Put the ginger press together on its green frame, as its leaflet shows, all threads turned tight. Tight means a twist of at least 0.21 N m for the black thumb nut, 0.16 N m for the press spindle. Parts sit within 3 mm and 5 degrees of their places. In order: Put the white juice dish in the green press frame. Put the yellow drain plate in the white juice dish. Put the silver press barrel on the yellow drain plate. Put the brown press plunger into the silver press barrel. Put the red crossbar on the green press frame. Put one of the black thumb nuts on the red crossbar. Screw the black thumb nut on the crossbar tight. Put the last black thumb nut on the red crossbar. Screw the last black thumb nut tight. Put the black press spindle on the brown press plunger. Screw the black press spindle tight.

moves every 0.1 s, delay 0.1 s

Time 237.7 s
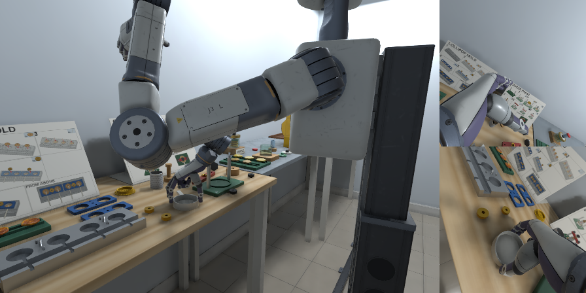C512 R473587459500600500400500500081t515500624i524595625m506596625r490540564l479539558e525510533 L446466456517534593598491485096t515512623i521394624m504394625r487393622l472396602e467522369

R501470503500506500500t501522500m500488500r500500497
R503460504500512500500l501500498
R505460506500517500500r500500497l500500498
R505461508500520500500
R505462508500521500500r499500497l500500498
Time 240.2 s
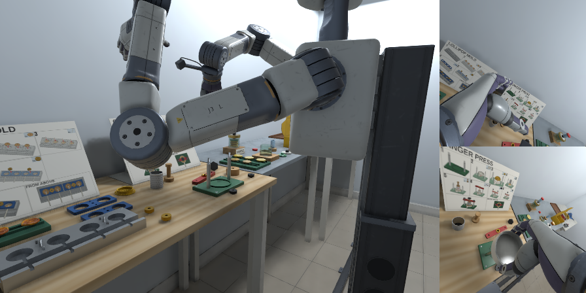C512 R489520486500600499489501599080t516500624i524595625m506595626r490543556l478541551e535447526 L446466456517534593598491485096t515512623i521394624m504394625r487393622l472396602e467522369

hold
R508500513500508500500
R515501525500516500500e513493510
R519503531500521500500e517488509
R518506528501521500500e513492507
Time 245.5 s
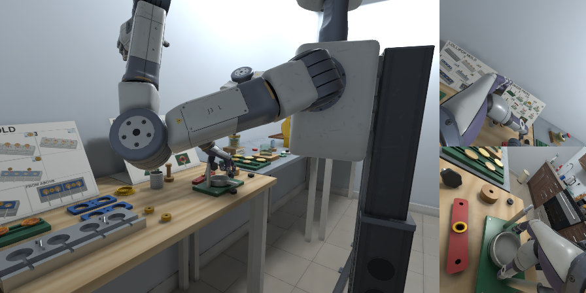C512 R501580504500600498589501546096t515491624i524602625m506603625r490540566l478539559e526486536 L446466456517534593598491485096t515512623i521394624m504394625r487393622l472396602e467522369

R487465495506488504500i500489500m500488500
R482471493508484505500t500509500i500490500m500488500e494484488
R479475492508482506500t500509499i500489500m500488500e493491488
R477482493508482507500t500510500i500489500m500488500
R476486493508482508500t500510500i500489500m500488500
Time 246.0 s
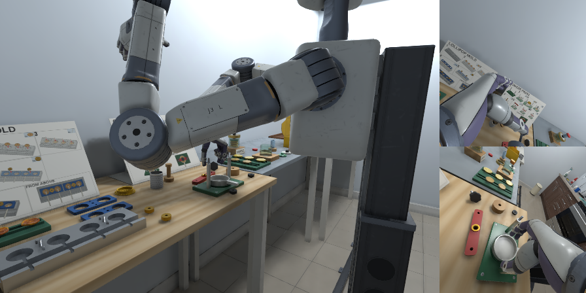C512 R493565502492599507576502565058t515510625i524583626m506583626r490540566l478539560e525477533 L446466455517534593598491485096t515512623i521394624m504394625r487393622l472396602e467522369

R474491492508481508500t500510500i500488500m500488500
R473495491507481509500t500509500i500487500m500488500
R471499491506481509500t500510500i500494500m500494500
R470500492506482509500t500506500i500497500e493501488
R469501492506481509500t500509498i499493498m500494498r500501499l501500499e493509492
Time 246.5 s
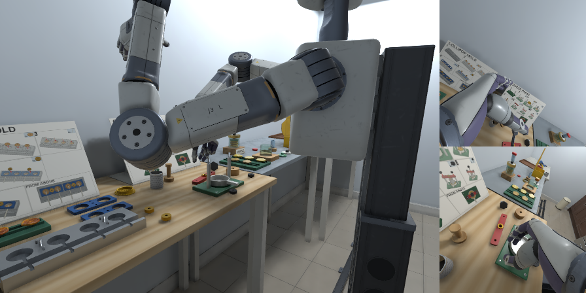C512 R478561498473595513550502587027t515525625i524567626m506567626r490540566l478539560e520473523 L446466455517534593598491485096t515512623i521394624m504394625r487393622l472396602e467522369

R468501492505480508500t500504500i500497500m500497500r500501500l501500500e494511494
R467501491503479506500t500509498i499495499m500496499r500500499l500500499e496512498
R465500491502479504500t500500501i500502501m500501501r500500501l500500501e497511499
R464499492501479501500i500502500e498510500
R464500492501479499500e498514501
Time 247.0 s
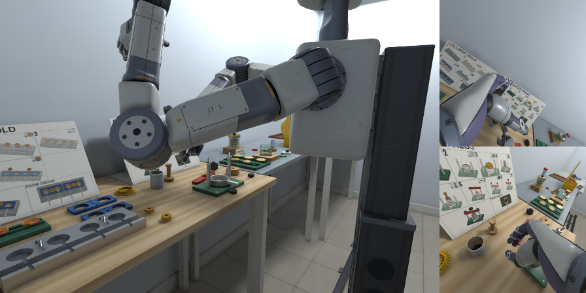C512 R461561493461592506518501598018t515531624i523564625m506564625r490540566l479539560e518479522 L446466455517534593598491485096t515512623i521394624m504394625r487393622l472396602e467522369

R464500492500478497500t500499500e498511500
R464501492500478497500r500500499e498506498
R464502493500478496500e496505494
R465505492501479495500e495505491
R467508492502480494500e494508489
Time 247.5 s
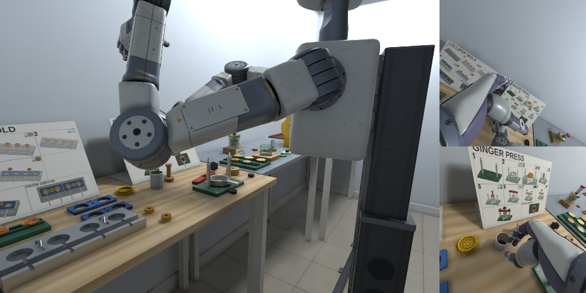C512 R446562489467594495485500599020t515530625i524564625m506564626r490540566l479539560e517482521 L446466456517534593598491485096t515512623i521394624m504394625r487393622l472396602e467522369

R468511492503480493500e493512487
R469514493504480492500e492522487
R470516492505481491500e493531487
R471518492505481491500e493536485 Le500500499
R472518492505481491500e493538481
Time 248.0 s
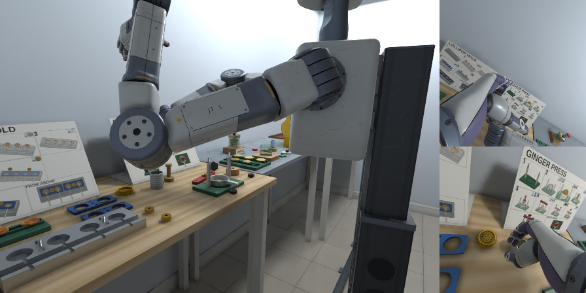C512 R431568485482598493454498589020t515530625i524564625m506564626r490540566l479539560e514490514 L446466456517534593598491485096t515512623i521394624m504394625r487393622l472396602e467522369

R472518492505481491500e494536476
R472518492505482491500e495535469
R475519493505484492500e496532464
R480521494504487494500e497528462
R488524496502492497500e499524470
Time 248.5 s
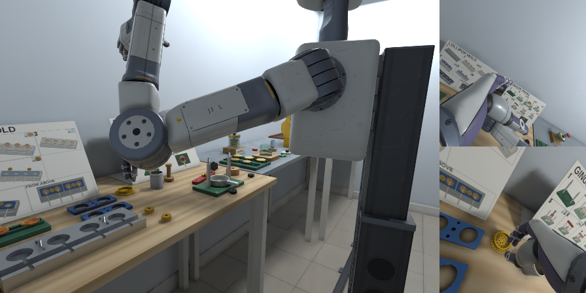C512 R419577481498600498430500571020t515530625i524564625m506564626r490540566l479539560e511507501 L446466456517534593598491485096t515512623i521394624m504394625r487393622l472396602e467522369

R495524498501496499500e501519479
R499517500
R500507500
hold
hold
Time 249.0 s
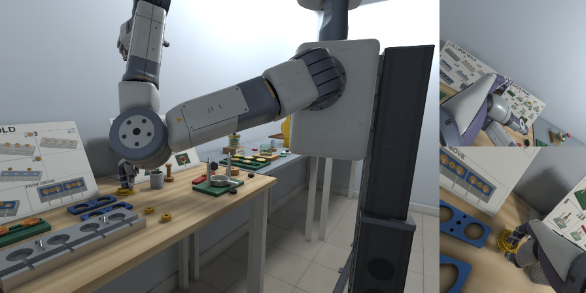C512 R417584481500600500426500567020t515530625i524564625m506564626r490540566l479539560e512514492 L446466456517534593598491485096t515512623i521394624m504394625r487393622l472396602e467522369

hold
R499508500
R499514499t500505500i500496500m500494500
R500513499
Rt500505500i500496500m500494500
Rt500505500i500495500m500494500
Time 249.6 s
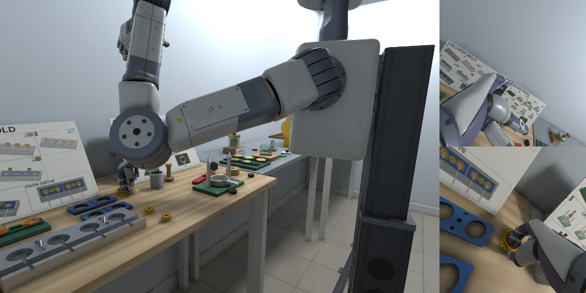C512 R417588480500600500426500567013t515533625i524562625m506559626r490540566l479539560e512517489 L446466456517534593598491485096t515512623i521394624m504394625r487393622l472396602e467522369

R500501500t500505500m500494500
R500501500t500505500i500495500m500494500
Rt499500500i500495500m500499500
hold
Rt500507498i499498499m500497499l500500499
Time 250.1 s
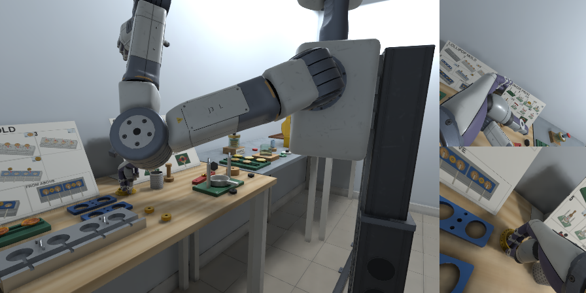C512 R417588481500600500426500567003t515536625i524555626m506553626r490540566l479539560e512517489 L446466455517534593598491485096t515512623i521394624m504394625r487393622l472396602e467522369

Rt501513496i499498499m500495498r500500498l500500498
R500499500t502516495i499497498m499493497r500500497l501500497
R500487500i499496498r500500497
R500473500t501513496i499495498r500500497l501501497
R500462501r500500497e498484523
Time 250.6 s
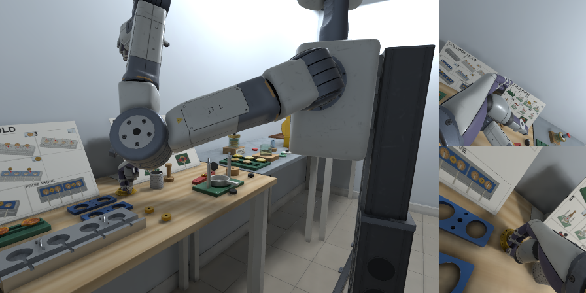C512 R417587480500600500426500567001t515539625i523556625m506553626r490540563l479539557e512516490 L446466455517534593598491485096t515512623i521394624m504394625r487393622l472396602e467522369

R503459501r500500497l500500498e499484524
R514459503499502499500r500500497l500500498e503483535
R527461506499503498500
R538463509498504498500r499501498l500501498
R544464510498504498500e514475551
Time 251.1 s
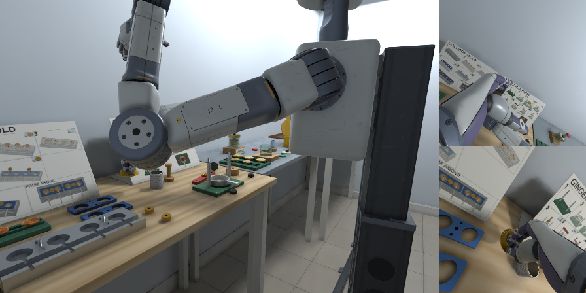C512 R423567482501600499428501569000t515539625i523556625m506553626r491540559l479540553e513505510 L446466455517534593598491485096t515512623i521394624m504394625r487393622l472396602e467522369

R548466510498505498500
R550470510498505497500m500493496r500501498l500501499
R552478510498505497500
R555487511498505497500
R557494512498505497500r500502499l500501499
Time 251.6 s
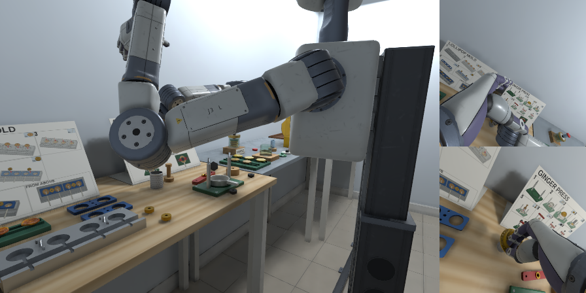C512 R447552487503600496433505575000t515539625i523556625m507552626r490542556l478541552e522497532 L446466455517534593598491485096t515512623i521394624m504394625r487393622l472396602e467522369

R558498512497505497500
R558501512497506498500
R558502511498506498500
R558501511498505497500
R559501511498505497500e529490527
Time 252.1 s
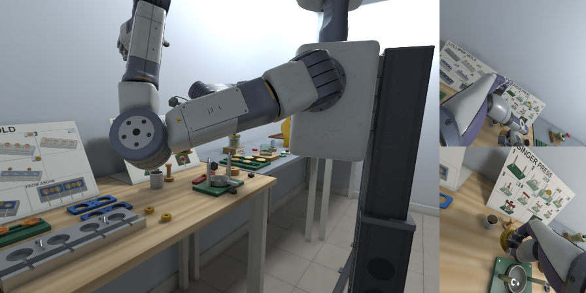C512 R474551493504600492441509580000t515539625i523556625m507552625r490543555l478542551e535497547 L446466456517534593598491485096t515512623i521394624m504394625r487393622l472396602e467522369

R558502512498505497500e529485525
R557505511498505497500e529481522
R549518510497505497500e525491517
R538533508497506497500e518505513
R521544505497506497500
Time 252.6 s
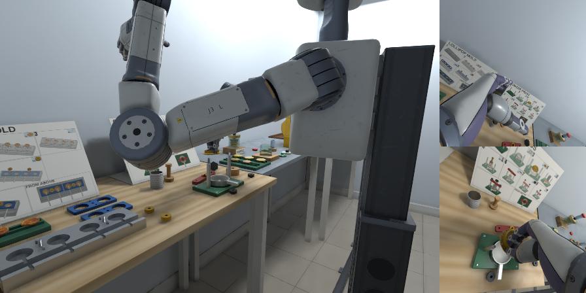C512 R500555499507599488447514584000t515539625i523556625m507552625r490543555l478542551e547492557 L446466455517534593598491485096t515512623i521394624m504394625r487393622l472396602e467522369

R509548501498505498500
R501541500499503499500
R500531499
R500517500
hold
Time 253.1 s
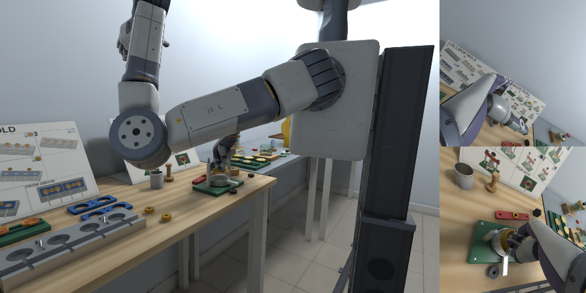C512 R504573499508599485453517587000t515539625i523556625m507552625r490543556l478542551e547502557 L446466456517534593598491485096t515512623i521394624m504394625r487393622l472396602e467522369

hold
hold
hold
R498505500
R497512500
R498518499501500500500
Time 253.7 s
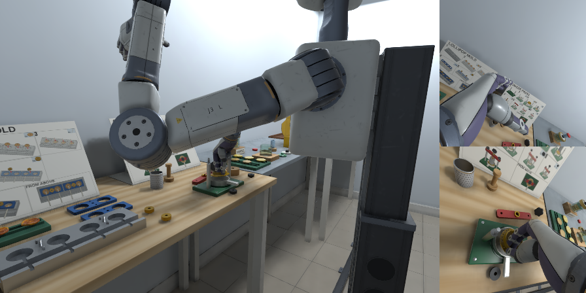C512 R503575500508599485453517587000t515539625i523556625m507552625r490543555l478542551e547502557 L446466456517534593598491485096t515512623i521394624m504394625r487393622l472396602e467522369

R499518499
R500512500
hold
hold
R500500500
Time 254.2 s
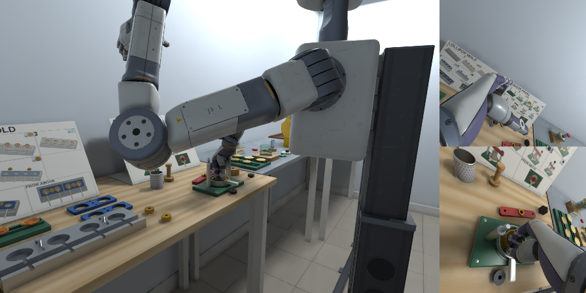C512 R503581499508599486453516587000t515539625i523556625m507552625r490543555l478542551e546506555 L446466456517534593598491485096t515512623i521394624m504394625r487393622l472396602e467522369

hold
hold
Rt500506498i500497499m499497499
Rt500501500i500499500m500500501
Rt500498500i500502500m500502500
Rt500496500i500505500m500504499
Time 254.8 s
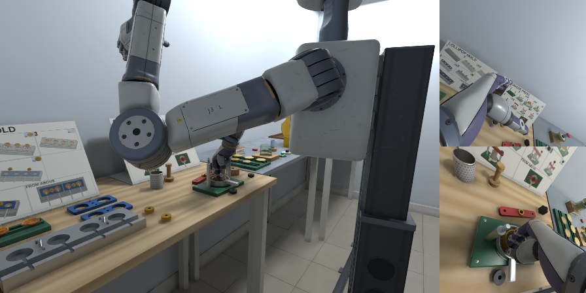C512 R503581499508599486453516587003t515537625i524556626m507553626r490543555l478542551e546506555 L446466456517534593598491485096t515512623i521394624m504394625r487393622l472396602e467522369

Rt500494499i500508500m500509499r500499502l500499501
Rt500493499m500509499r500496504l501498505
Ri500501500m500505500r500499505l500499503
Rt500495500i500499500m500501500r500499503l501499505
Rt500495501r500501504l500500503
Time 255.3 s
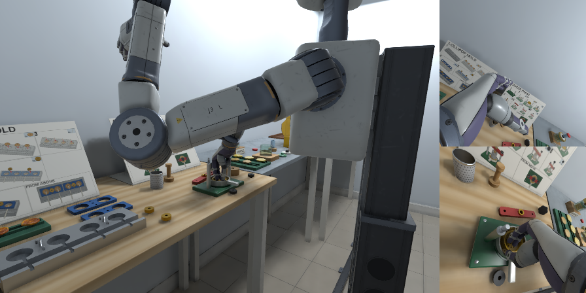C512 R503581500508599486453516587015t515533623i524563625m507563625r490541560l478541554e546506555 L446466456517534593598491485096t515512623i521394624m504394625r487393622l472396602e467522369

Rr500501504
Rr500501503l500500502
Rr500500502
Rt500495502
R500498499r500499501l501499501
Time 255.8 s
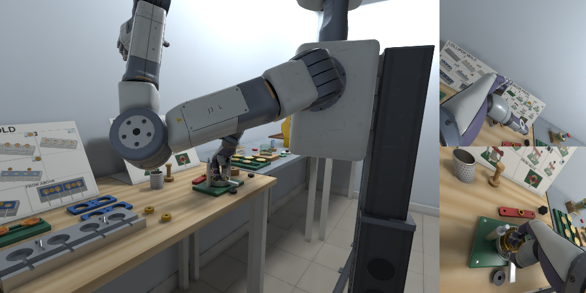C512 R503581500508599486453516587015t515532624i523562625m507562625r490541565l478540559e546506555 L446466456517534593598491485096t515512623i521394624m504394625r487393622l472396602e467522369

R500486499
R500473500r500499501
R500463500t500499500
R499461500499500501500t500497499i500506500m500506500
R491462501498500504500t500486499i500518500m500518500
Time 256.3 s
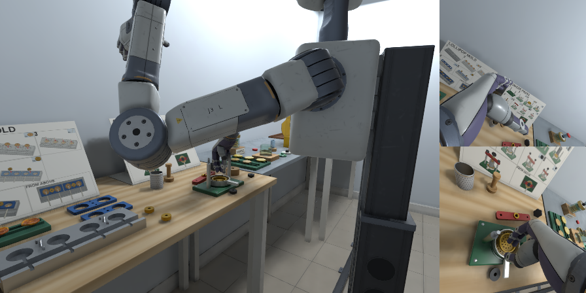C512 R503571499508599486453516587020t515528625i523562625m507562625r490540566l479539559e547501556 L446466455517534593598491485096t515512623i521394624m504394625r487393622l472396602e467522369

R481465502497499508500t500479499i500524500m500524500
R471469502496499513500t500483500
R464473502494498517500
R457478503494498518500
R451483503494498518500
